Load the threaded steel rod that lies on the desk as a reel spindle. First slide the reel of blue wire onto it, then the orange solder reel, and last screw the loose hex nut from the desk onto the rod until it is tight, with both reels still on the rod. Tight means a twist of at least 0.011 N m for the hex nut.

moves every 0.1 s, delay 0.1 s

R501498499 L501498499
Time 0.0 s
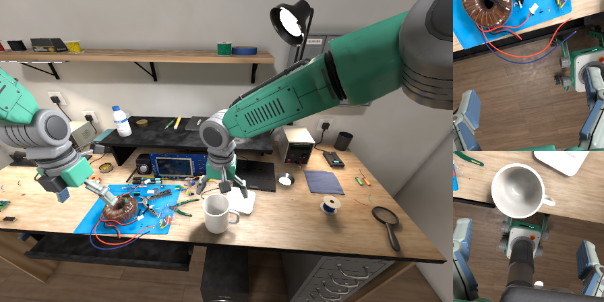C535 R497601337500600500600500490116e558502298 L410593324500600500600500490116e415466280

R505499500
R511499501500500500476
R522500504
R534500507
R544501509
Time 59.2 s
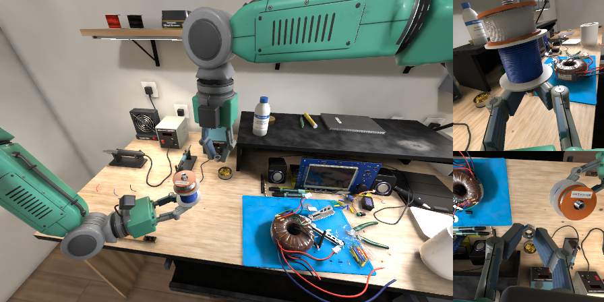C535 R493558328500600500403500522016e573499298 L474592324591500541541500409010e384518307

R472501491500460501500e474513505
R473501491501462501500e475512503
R476501492501466501500e476511502
R483501493500475500500e481509501
R490500495500484500500e487507501
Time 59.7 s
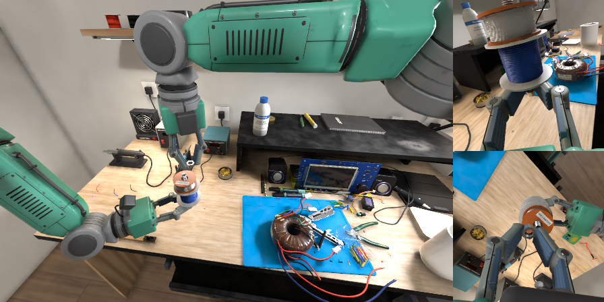C535 R479559325500600500411500455016e560505299 L474592324591500541541500409010e384518307

R496499497
R499498498500498501500
R501498499
hold
hold
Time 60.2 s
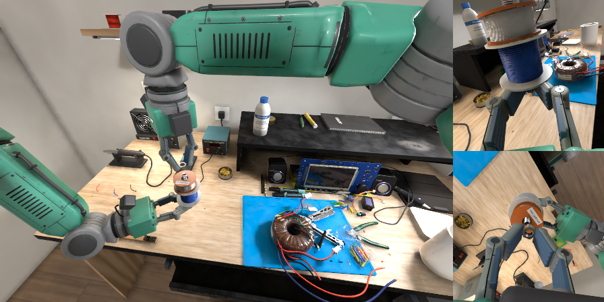C535 R475559324500600500418500442016e558506300 L474592324591500541541500409010e384518307

hold
R502499498
R503499498
hold
hold
hold
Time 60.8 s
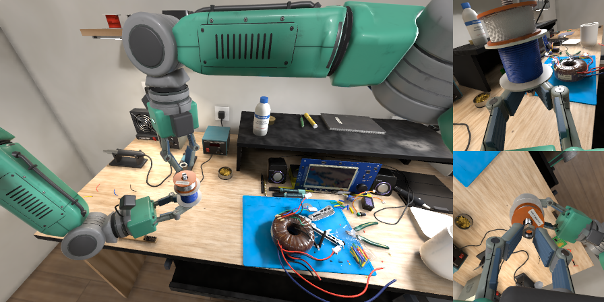C535 R476559324500600500418500442016e558506300 L474592324591500541541500409010e384518307

R500500499
R500502500
R499506500
R499508501501499500500
R499509500
R500508500
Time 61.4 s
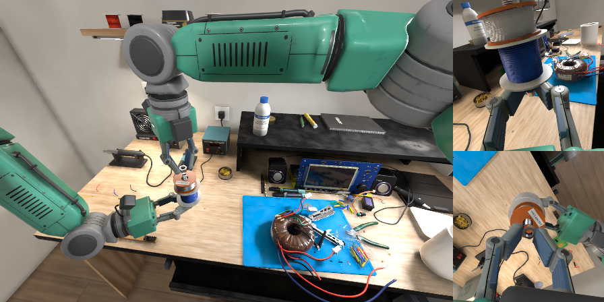C535 R475563324500600500419500442016e557507300 L474592324591500541541500409010e384518307

R501506499
R501504499
R501502499
hold
R501500498
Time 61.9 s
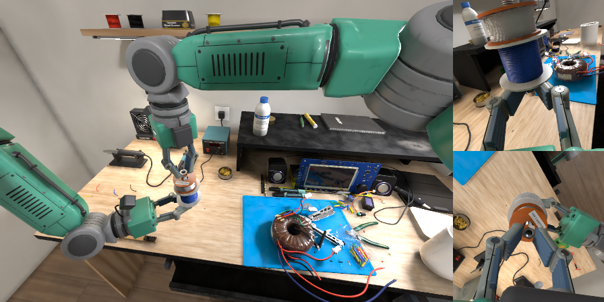C535 R475566325500600500419500442016e557509300 L474592324591500541541500409010e384518307

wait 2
R501500499500522500500e496501500
R502500499500544500500
R502500498500554500500
R502500498500554500500e496491495
R502500497500554500500
